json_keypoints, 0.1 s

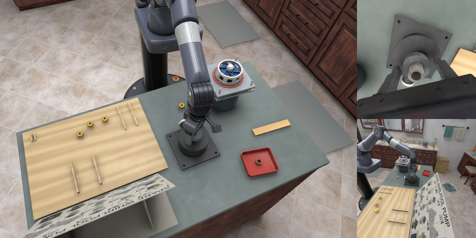R 680 -76 951, 0 0 -100, 62 -78 0, 72. Base. Camera 1113 -318 1782, -51 21 -83, 33 94 3
{"arm": {"points": [679.7, -75.3, 1071.3, 651.0, -39.5, 951.2, 708.7, -111.8, 951.4]}, "base": [0.0, 0.0, 0.000]}

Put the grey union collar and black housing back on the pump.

{"arm": {"points": [679.6, -75.0, 1059.4, 651.0, -39.1, 939.2, 708.7, -111.4, 939.5]}, "base": [0.0, -0.1, 0.000]}
